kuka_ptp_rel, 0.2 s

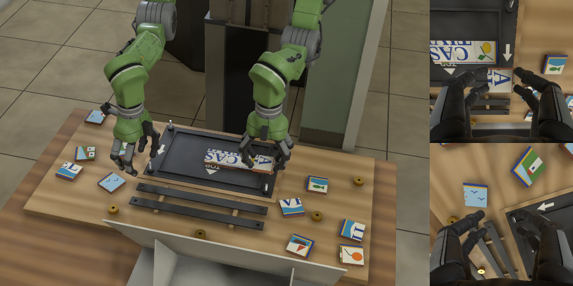R joints -10 -1 57 49 131 133 -25, 532 -121 81, -1 0 -100, -97 26 1, 57, tips 18 -36 146, 18 37 147, -18 36 147, -18 -36 147. L joints -4 -14 46 84 112 156 28, 450 177 86, 0 1 -100, -3 100 1, 45, tips 18 30 146, 18 -31 146, -18 -30 146, -18 31 146. Torso joints 797. Base. Camera 1417 334 1004, -72 -21 -66, -29 96 1

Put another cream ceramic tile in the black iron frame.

R: PTP_REL {A1 4.31, A2 5.18, A3 -3.92, A4 -2.46, A5 1.67, A6 -2.42, A7 1.53}
R: GRIP(56.6)
L: PTP_REL {A1 -8.53, A2 -1.28, A3 1.47, A4 -1.46, A5 2.87, A6 -3.32, A7 -12.40}
L: GRIP(29.5)
L: SET_ring({ring_x 0.0, ring_y 1.1, ring_z 0.5})
